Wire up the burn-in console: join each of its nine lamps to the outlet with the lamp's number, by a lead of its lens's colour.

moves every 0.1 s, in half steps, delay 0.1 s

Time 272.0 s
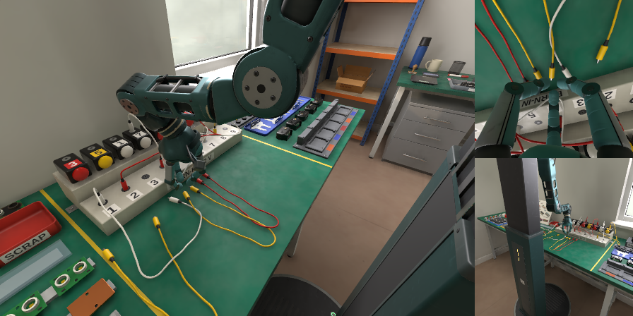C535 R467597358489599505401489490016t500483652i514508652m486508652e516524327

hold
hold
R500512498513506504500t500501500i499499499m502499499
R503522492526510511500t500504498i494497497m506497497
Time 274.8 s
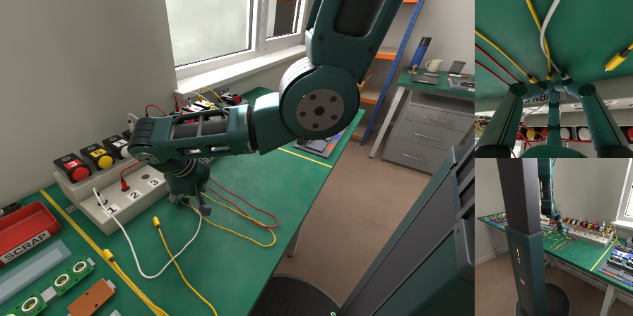C535 R466604354470587539405475483001t500490651i508504651m493504650e529527319

R492500476500466500500t500501500i497498499m502499500
R490500476500466500500m502499499
R490500476500466500500t500502499
R490500476500466500500t500499502i502501502m498501502
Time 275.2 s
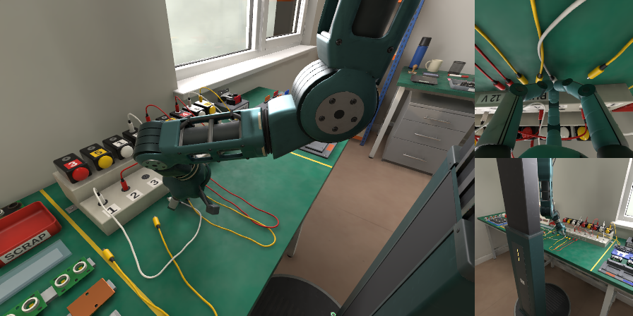C535 R464604349462587531411475461001t500490651i507504651m493504651e533527318

R492504476500468500500t500501500i499499500m501499500
R490514476500478500500t500502499i497498498m503498498
R491522474500488500500t500499501i501501501m498501501
R491518482500494502500t500498501
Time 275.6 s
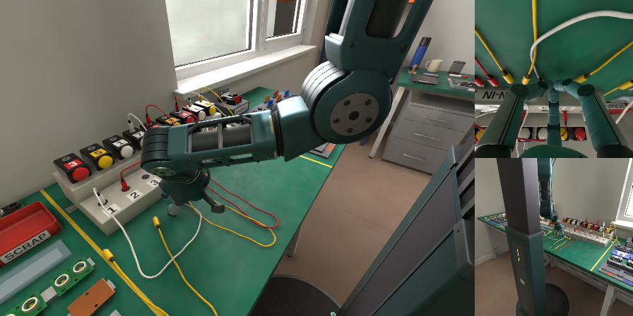C535 R462606343456587524420475445001t500491651i507504651m493504651e534527318

Ri502501501
R500500500500500500500
hold
hold
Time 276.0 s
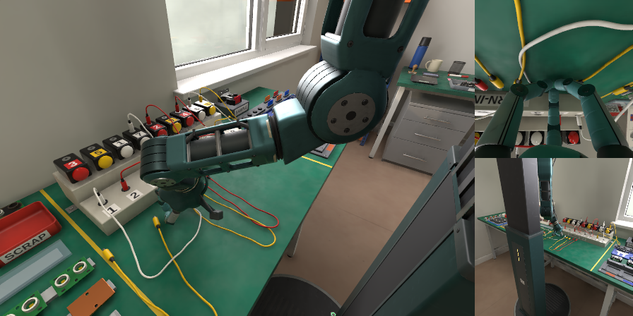C535 R462607342456587523421475443005t500489653i509505652m490505652e534527318

R500498500498502500500
R501482506491510492500t500494500i506503500m495503500
R502468513482520487500m494503500
R504464523479528482500t500495500
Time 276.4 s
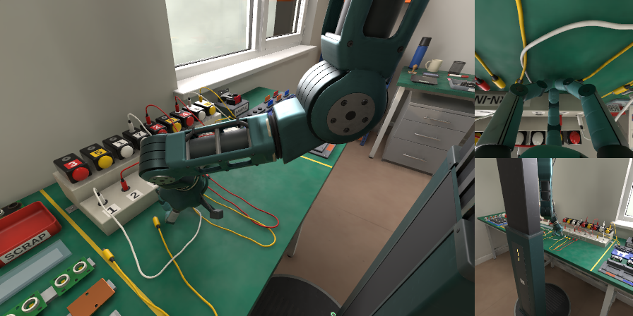C535 R462605342460589521418475448011t500486653i512507652m488507652e532527318

R507472530481530480500
R508478534482530478500
R510484536483528481500
R511486539484526487500
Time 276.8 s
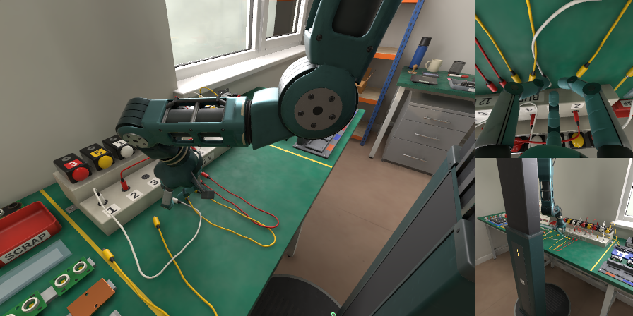C535 R464600348476596515407481470018t500482653i515509652m485509652e523526321

R513488541485524493500
R515488541488520500500
R515488539491516504500
R509492526495510505500
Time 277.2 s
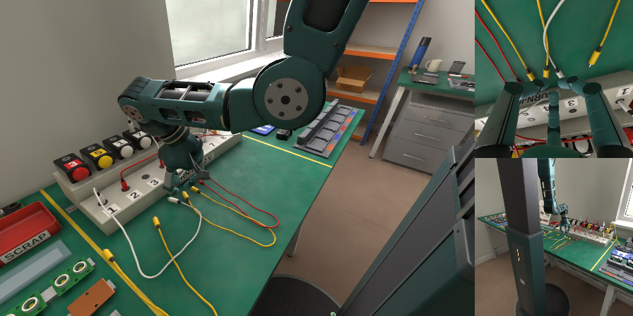C535 R467597356481598508402483487018t500482653i515509652m485509652e521525325

hold
hold
hold
hold
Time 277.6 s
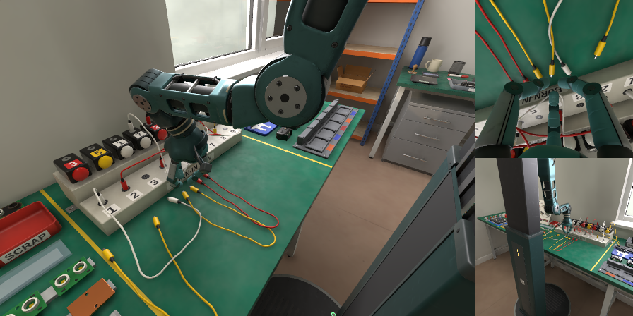C535 R468597358480598507402481490018t500482653i515509652m485509652e521525325

R503518494509504497500
R504534489517508495500
R505544483521510494500
R503542484519510495500
